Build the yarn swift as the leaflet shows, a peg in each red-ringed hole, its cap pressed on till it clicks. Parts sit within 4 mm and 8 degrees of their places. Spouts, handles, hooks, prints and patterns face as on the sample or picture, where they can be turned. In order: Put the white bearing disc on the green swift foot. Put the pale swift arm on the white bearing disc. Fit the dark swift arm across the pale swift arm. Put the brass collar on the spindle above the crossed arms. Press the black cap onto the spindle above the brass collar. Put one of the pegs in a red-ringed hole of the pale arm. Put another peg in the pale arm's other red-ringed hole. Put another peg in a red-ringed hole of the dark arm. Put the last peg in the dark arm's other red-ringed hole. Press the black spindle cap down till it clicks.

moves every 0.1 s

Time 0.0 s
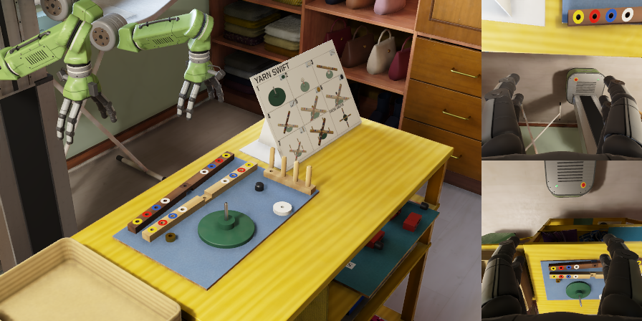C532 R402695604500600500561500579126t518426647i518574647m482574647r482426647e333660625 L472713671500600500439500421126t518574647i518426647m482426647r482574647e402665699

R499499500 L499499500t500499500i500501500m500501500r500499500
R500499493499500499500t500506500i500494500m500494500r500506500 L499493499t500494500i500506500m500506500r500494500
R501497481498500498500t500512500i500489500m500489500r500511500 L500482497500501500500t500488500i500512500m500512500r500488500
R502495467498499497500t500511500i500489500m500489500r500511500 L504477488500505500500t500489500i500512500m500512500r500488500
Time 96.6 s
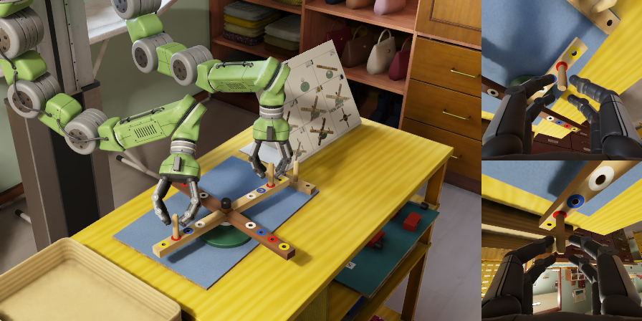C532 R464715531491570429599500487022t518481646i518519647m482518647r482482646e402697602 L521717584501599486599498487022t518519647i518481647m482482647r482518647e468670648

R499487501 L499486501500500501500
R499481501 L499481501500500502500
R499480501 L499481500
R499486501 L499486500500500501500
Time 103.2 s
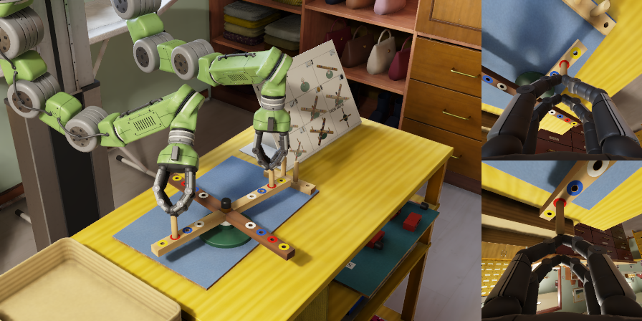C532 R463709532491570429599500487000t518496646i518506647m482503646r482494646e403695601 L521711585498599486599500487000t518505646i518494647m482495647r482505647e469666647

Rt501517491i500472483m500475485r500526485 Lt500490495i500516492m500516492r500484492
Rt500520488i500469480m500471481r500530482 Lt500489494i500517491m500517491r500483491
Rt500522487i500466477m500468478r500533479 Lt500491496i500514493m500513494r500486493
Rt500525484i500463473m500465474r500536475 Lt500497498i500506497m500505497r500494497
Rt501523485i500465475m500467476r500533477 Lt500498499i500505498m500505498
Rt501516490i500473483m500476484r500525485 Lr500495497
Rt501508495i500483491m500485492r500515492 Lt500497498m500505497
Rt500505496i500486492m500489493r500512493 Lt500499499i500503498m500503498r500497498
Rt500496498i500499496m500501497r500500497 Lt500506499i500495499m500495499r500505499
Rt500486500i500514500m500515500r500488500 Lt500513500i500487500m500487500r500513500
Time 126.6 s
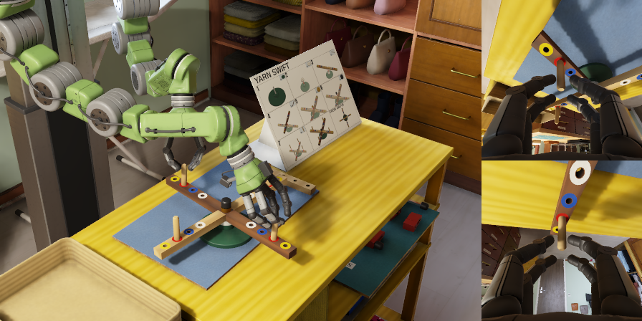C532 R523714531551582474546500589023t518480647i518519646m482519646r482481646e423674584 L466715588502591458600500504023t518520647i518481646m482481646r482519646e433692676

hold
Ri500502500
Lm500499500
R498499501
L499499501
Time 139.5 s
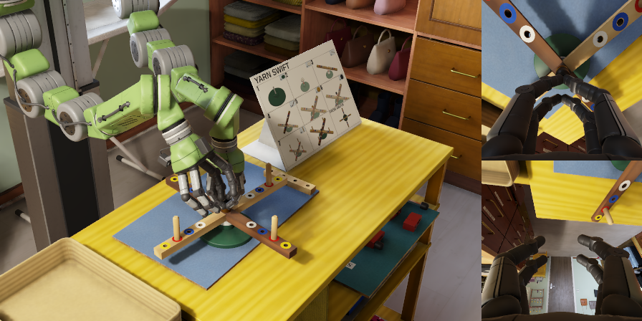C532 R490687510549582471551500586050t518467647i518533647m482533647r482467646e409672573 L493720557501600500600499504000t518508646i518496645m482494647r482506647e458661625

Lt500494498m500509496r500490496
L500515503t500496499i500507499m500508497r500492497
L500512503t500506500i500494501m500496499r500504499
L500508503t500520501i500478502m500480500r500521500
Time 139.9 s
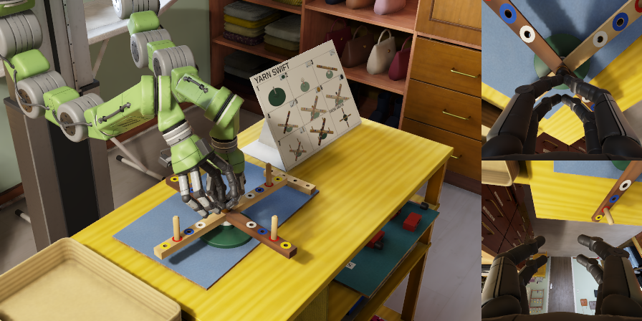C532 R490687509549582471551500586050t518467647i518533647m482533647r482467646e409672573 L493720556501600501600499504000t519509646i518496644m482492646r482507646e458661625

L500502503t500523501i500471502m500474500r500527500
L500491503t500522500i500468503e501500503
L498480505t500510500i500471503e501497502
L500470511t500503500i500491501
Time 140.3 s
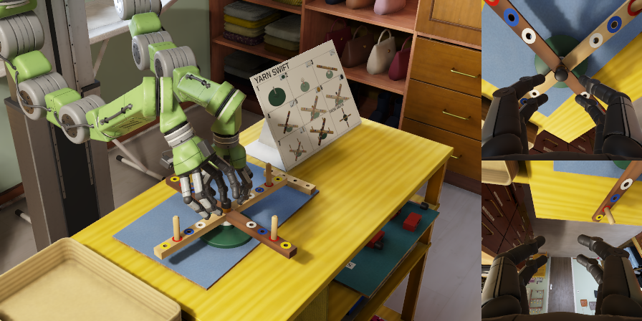C532 R491688509549582471551500586050t518467647i518533647m482533647r482467646e409672573 L493715557500600500600500504054t519534647i518464646m482468647r482532647e458661626

L504465522i500500501
L507465532i500504500
L510469538
L511475538
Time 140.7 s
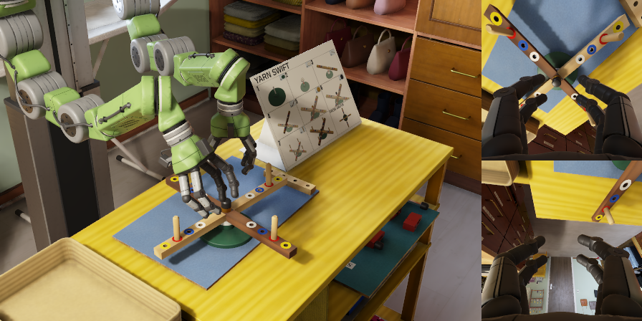C532 R490687509549582471551500586050t518467647i518533647m482533647r482467646e409672573 L496702570501600499600499504051t519533647i518466647m482467647r482533647e458658634

L509481531
L505488521
hold
L499499503
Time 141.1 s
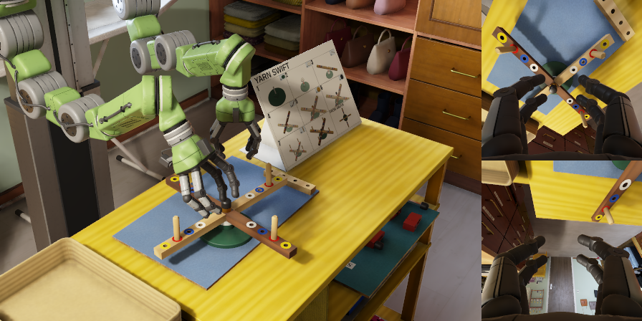C532 R490687509549582471551500586050t518467647i518533647m482533647r482467646e409672573 L499697577500600500600500504051t519533647i518466646m482467647r482533647e458656640

L499499501
hold
hold
hold
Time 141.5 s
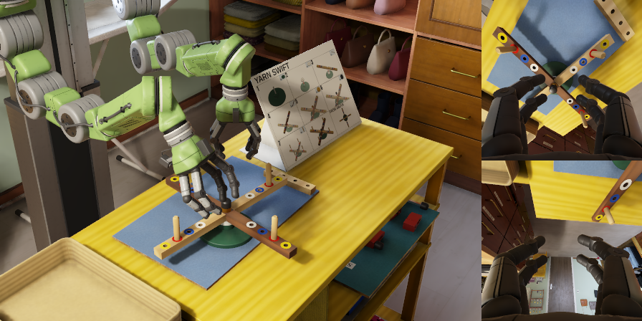C532 R491687509549582471551500586050t518467647i518533647m482533647r482467646e409672573 L499697577500600500600500504051t519533647i518466646m482467647r482533647e458656640

hold
hold
hold
hold
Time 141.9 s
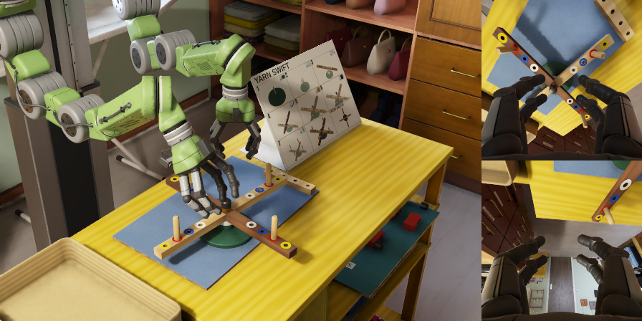C532 R490687509549582471551500586050t518467647i518533647m482533647r482467646e409672573 L499697577500600500600500504051t519533647i518466646m482467647r482533647e458656640

done
